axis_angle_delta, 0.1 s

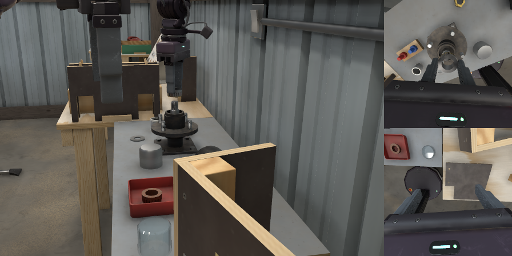R 390 -323 300, 0 0 -100, 14 -99 0, 110. L 538 221 175, 0 0 -100, -51 -86 0, 39. Base. Camera 414 -759 382, 16 94 -31, 99 -17 1

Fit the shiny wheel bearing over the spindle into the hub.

right position: 0.0 0.0 0.0
left position: 0.0 0.5 -0.5; rotation: 0.98 0.02 0.19 0.1; gripper: 2.8
base: 0.0 0.0 0.0
